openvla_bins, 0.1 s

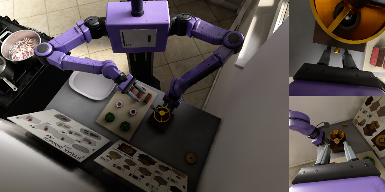R -21 0 954, 74 64 22, -56 76 -32, 44. L 141 79 1099, -18 63 76, -82 -52 24, 38. Base. Camera 1074, -1 -40 -92

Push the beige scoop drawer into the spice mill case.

128 128 128 128 128 128 120 128 125 123 128 128 128 104 128 128 128
